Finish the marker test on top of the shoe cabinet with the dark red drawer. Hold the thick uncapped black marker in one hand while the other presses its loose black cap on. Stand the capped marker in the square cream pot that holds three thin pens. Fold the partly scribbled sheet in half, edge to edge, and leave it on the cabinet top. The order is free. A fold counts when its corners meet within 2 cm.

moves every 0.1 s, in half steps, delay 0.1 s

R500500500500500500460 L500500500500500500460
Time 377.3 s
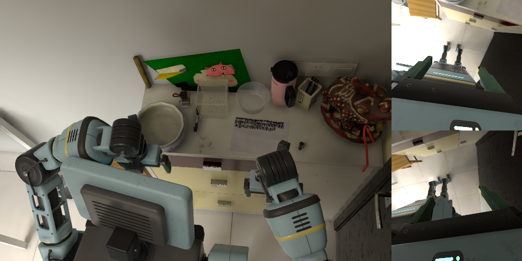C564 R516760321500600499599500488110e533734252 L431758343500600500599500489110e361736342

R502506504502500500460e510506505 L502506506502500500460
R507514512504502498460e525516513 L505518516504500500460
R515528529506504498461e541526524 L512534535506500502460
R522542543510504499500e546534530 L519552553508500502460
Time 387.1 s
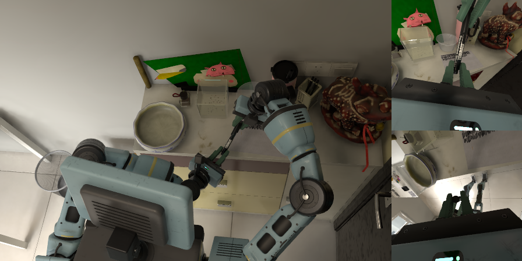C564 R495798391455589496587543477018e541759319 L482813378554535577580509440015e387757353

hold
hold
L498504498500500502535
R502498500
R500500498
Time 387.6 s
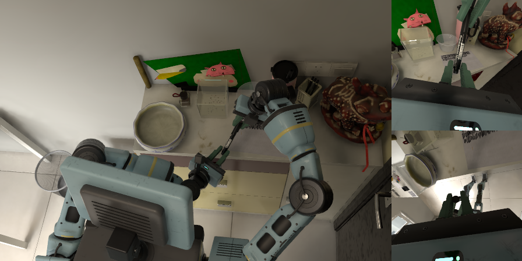C564 R495798391455589496587543477018e540759320 L481813378553535577580509440026e387757353

L496498496
R500500500 L489492485
R504494504 L481488475496500498460
R515484513500502498500 L481494475490498495460
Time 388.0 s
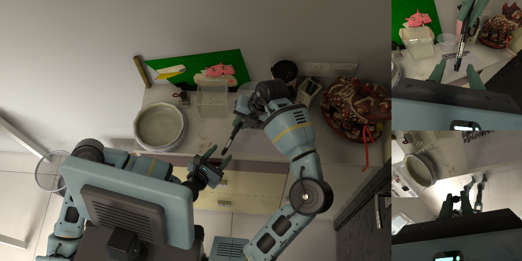C564 R495798391455589496587543477018e541759319 L480812375553536577580509440050e386756353

R529476520502502496500 L485502487482498495460
R553476523506508494500 L496514506472498493467
R573480522513512491500 L507524522467498488500
R593486517517518485500 L514530531465498488500
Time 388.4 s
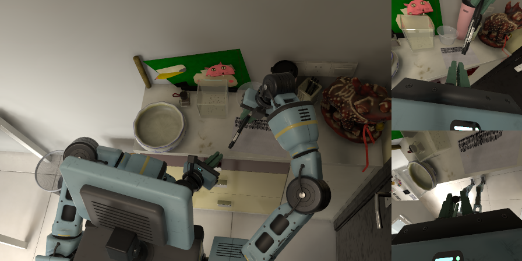C564 R504793395458591501587541474018e539758320 L478813374555545571581495441000e382756355

R604492511519522481500e530502464 L516530533465498488500e479534523
R608494510521522481500 L514528533465498488500
R608496508521522481500 L514528533465498488500
R608494510521522479500 L514528531465500488500
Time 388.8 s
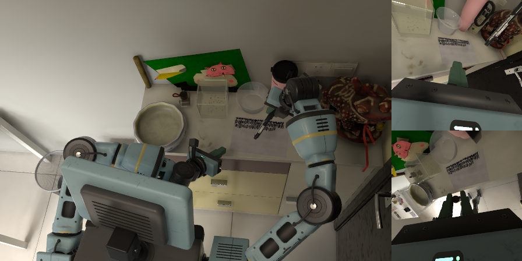C564 R526792398471594520588534466018e545758313 L481820381558557559580472447000e377764360

R608494510521524479500 L512528531465500488500
R608492510521524481500 L512528533465498488500
R606494510521522481500 L514528531465498488500
R597496515521520481500 L516526531463498488500
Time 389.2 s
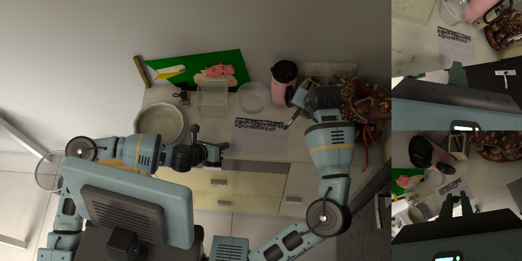C564 R550790400490592538586527456018e550759305 L484826388563565543577452458000e374773364

R581494526519520483500 L514526533463498488500
R556496543515518487500e493504522 L514526533465498488500
R531500562513514489500e482504543 L512526533465498488500
R514502573511512491500 L514526531465498488500
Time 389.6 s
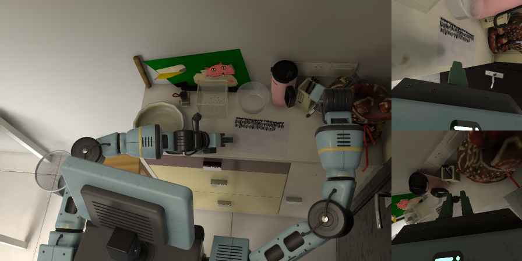C564 R565789407506587549582524448018e551760305 L487832395569568525573436475000e374783367

R506500576511510491500 L514524531465498488500
R504502574509508490500 L515524529467498488500
R502502568508508492500 L513520527469498488500
R501502552506506494500 L509516520476498493500
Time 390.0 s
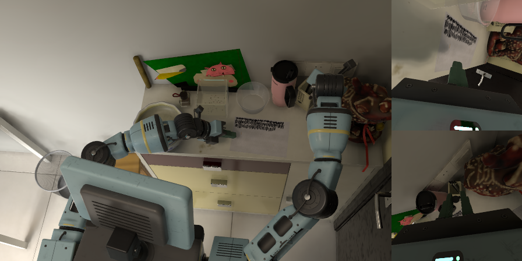C564 R567790423515583554580522444018e543761318 L490837401574566509567426495000e378797368

R500500534504504496500 L507510512486500495500
R499498516 L504504504494500498500
hold
L500500500
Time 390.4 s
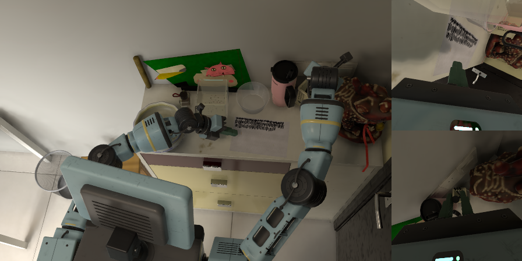C564 R567790429519581556579522442018e537762326 L491839404576565503565424502000e381803367

hold
hold
R502506498 L500510500
R502512498 L500520500
R502522498 L500532500
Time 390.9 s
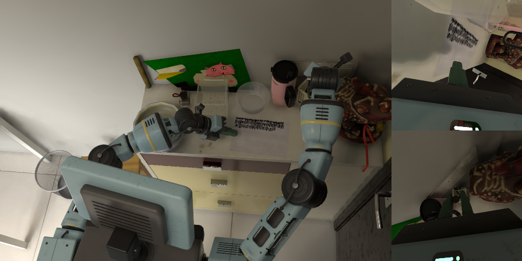C564 R567791429519581556579522442018e537762326 L491841404576565503565424502000e381803367

R500532502 L500538502
R496542504 L500538502
R492550508 L500530500
R491558510 L500518500
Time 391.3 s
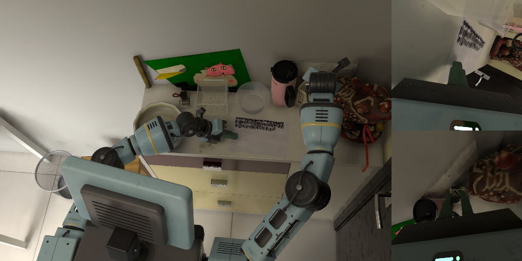C564 R567798430519581556579521443018e540764324 L491848404576565503565424502000e382808366

R491564512 L500512500
R491566512 L498512494
R491562512e510526505 L499512486498498502500
R491554510 L497512472498496502500
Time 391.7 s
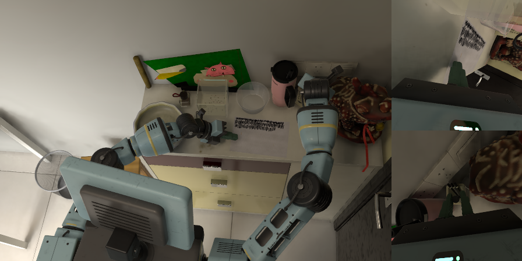C564 R565812432519581556579521443018e541768325 L491849404577564504564423502000e381809366

R494540508 L496512460500496502500
R496524506 L494512456500496502500
R498514504 L494512456498494504500
L496512466e490474503
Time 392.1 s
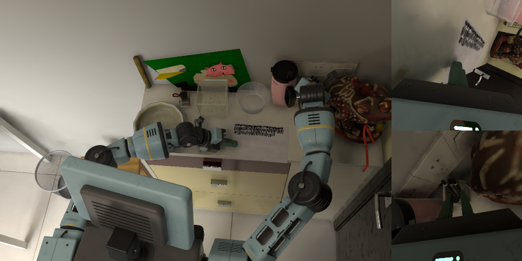C564 R563820433519581556579522443018e542772326 L490849396577563507563422504000e376806368

R502502500 L497512476498498504500
L497512486
hold
hold
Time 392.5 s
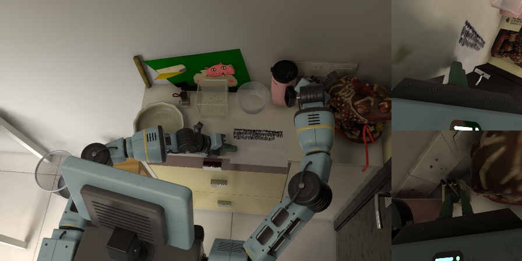C564 R563820433518581556579522443018e542772326 L490849392577563508563423506000e375802368

hold
R500500500500502500514
hold
R500500502
R500500502
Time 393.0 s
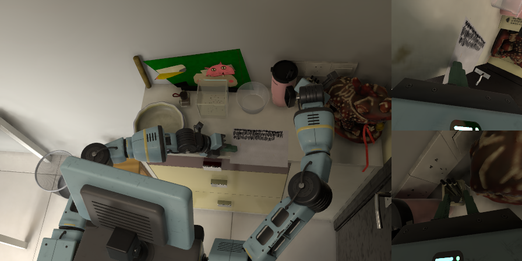C564 R563820433519581556579522442032e542772326 L490849392577563508563423506000e375802368

R500496500 L498510498
R500488494 L500502498
R499474486 L500494506
R497460478 L501482516
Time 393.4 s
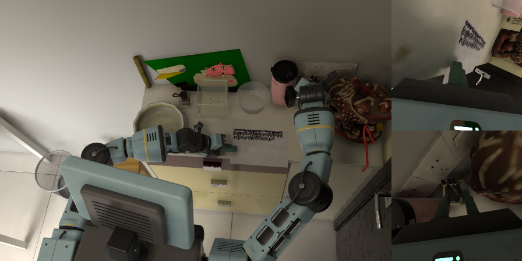C564 R563819432519581556579522442032e542771325 L490849392576564507564423506000e375802368

R496450462 L502478536500498500500
R495450440 L501488558
R490462423500496502500 L502498570
R478478415500492502500 L502504570
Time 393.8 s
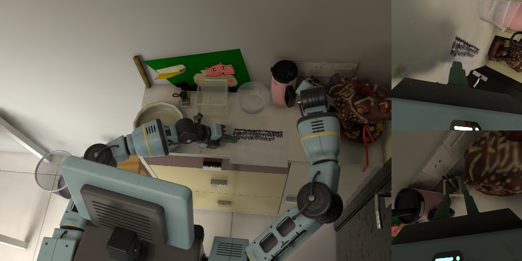C564 R562808422519580556579522442032e547765316 L490845401576564508564423507000e377803368

R462502414498486506468e547506414 L501510556
R444526421496478508500e546528424 L500518534
R432546428495472510500 L501522516
R423554432495468512500 L502518508
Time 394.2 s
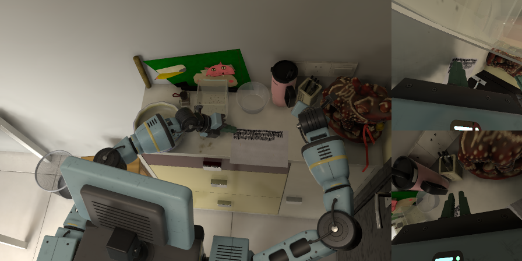C564 R553810404508582557584525453004e557765298 L490848411576564507564424507000e384808365

R419560434495466514500 L500514504
R419560434495466514500
R421560434495466514500
R421560434495464514500
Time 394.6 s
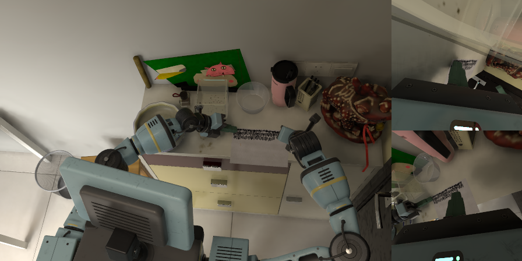C564 R536822390487583554591532473000e563775287 L491849412577564508563423507000e385809365

R421560434495464514500
R421560434497466514500
R425560436497468512500
R431560442497470512500
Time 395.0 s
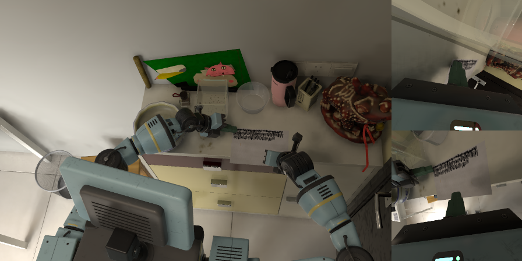C564 R518834375466582547591541496000e567785279 L491849412577563508563423507000e385809365

R446560457499474510500
R467564478502484506500
R486564499504492502500
R495558512
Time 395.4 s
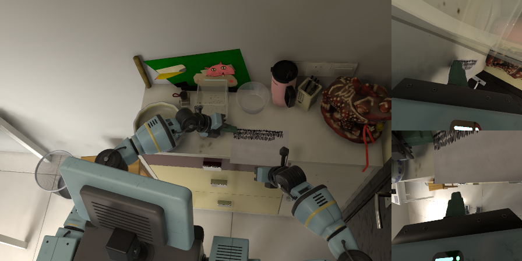C564 R508848367454579541588546510000e568791276 L491849412577563508563423507000e385809365

R501546522502500500500e499492526
R505532528e498488532
R504514532e496484534
R504494534
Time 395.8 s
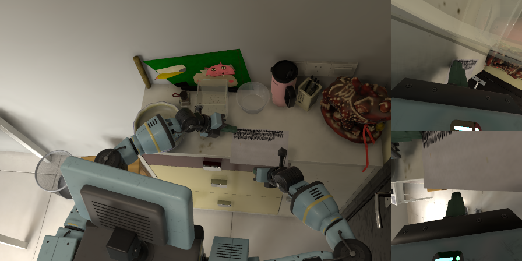C564 R508856371454579542588546511000e567790282 L491849412577563508563423507000e385809365

R505484528
R503472524 L498512500
R503464520
R503458518
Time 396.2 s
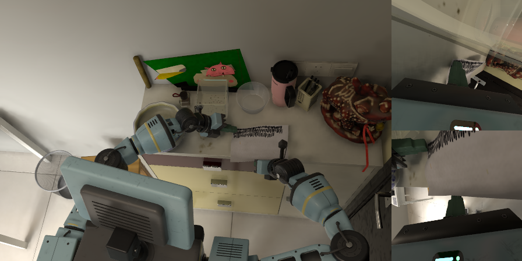C564 R509852377454579541588546511000e566786288 L491849412577563508563423507000e385809365

R503456520
R503458524496500500500
R502458530490500501500
R504464534482500503500
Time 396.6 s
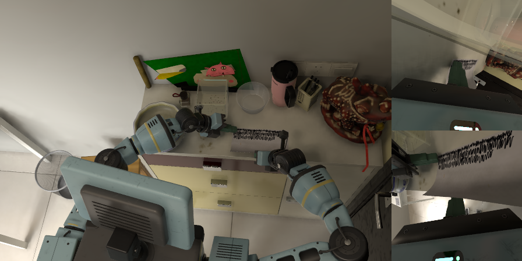C564 R510842382454579540588546510000e564782290 L491849412577563508563423506000e385809365

R504470538478500503500
R504478542474500503500
R504490544470500502500
R504500546470498504500
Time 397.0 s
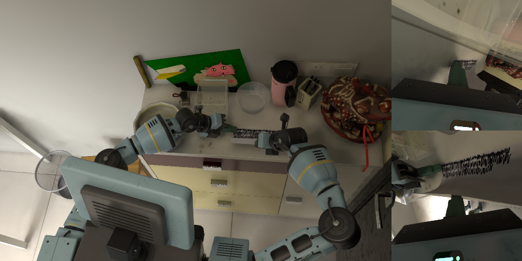C564 R511836390453584525587549502000e559775302 L491849412577563508563423506000e385809365

R504512542474498505500
R504524534478500503500
R503528524484500501500
R501524516490500499500
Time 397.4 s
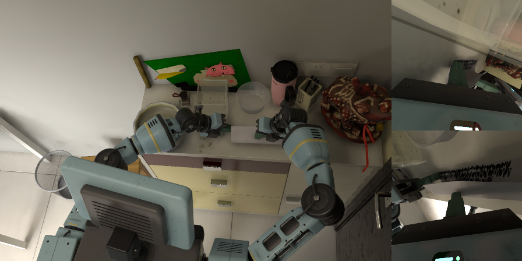C564 R511840398450586508586550493000e550774318 L491849412577563508563423507000e385809365

R502516508494500500500
R500508504
hold
hold
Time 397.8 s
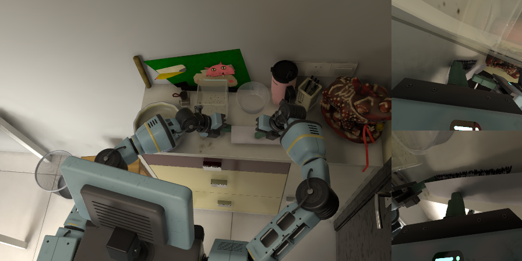C564 R511842399450587505586550491000e547776322 L491849412577563508563423506000e385809365

hold
hold
R502500502
hold
R502502502
R502502502
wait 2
R500506504
R502514506e502516504
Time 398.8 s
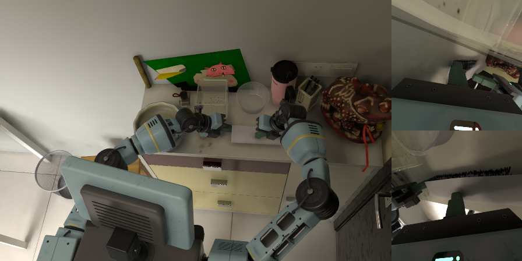C564 R512842400450587505586550491000e547776322 L491849412577563508563423506000e385809365

R502522508e502520504
R502526506e502520504
R502526504e504522502
R502526502e504520502
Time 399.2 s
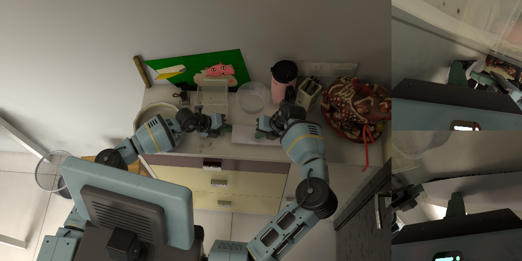C564 R512846401450587505586550491000e547780324 L491849412577563508563423506000e385809365

R502524502e502516504
R500518502e502512500
L496508502
L492502502
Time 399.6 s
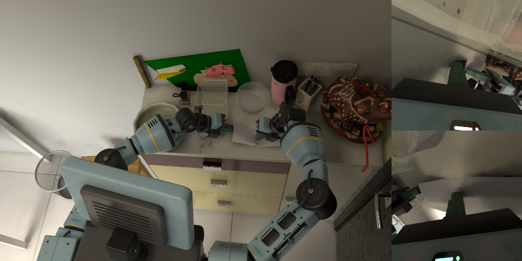C564 R512850401450587505586550491000e548783324 L491849412577563508563423506000e385809365

L480494501
R500512500 L468482500
L472464493
L483456485
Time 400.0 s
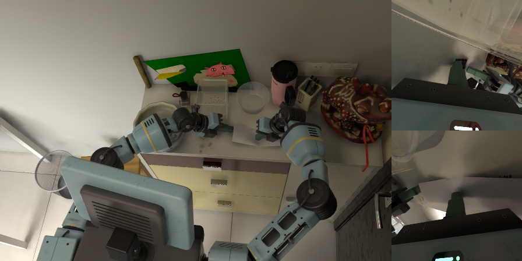C564 R512850401450586505586550491000e548784324 L487847412576564508564423507000e380808367

L509462474
L532474470
L548494468
L547510474
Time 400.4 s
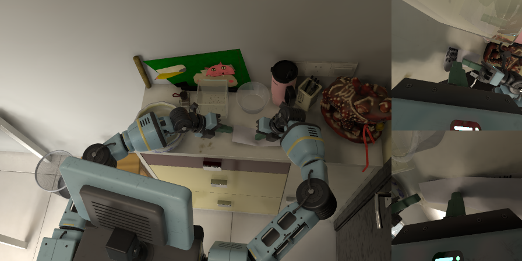C564 R512850401450586505586550491000e548784324 L488839407576564508564423507000e378802367

L533526484
L516534495
L506540500
L504538502
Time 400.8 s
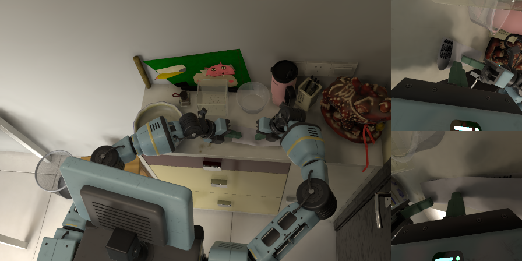C564 R512850401450586505586550491000e548784324 L495843403576564508564423507000e384804366

L504530502
R500510500 L504522500
R500500500 L502514502
R502486498
